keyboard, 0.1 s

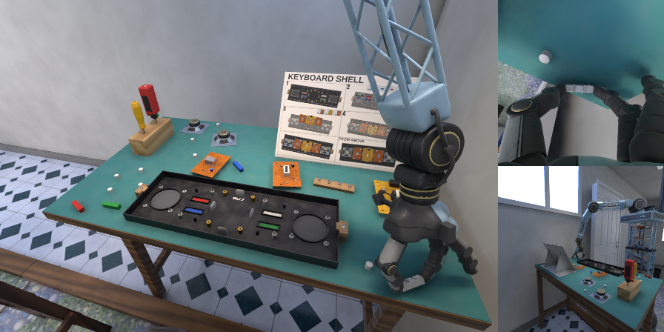R 314 493 269, 11 94 -32, 96 -1 29, 49, tips 0 -40 176, 30 110 168, 0 33 178, -30 110 168. Base. Camera 523, -2 60 80, 100 4 0

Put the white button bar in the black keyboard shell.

> w1 k2 l1 x14
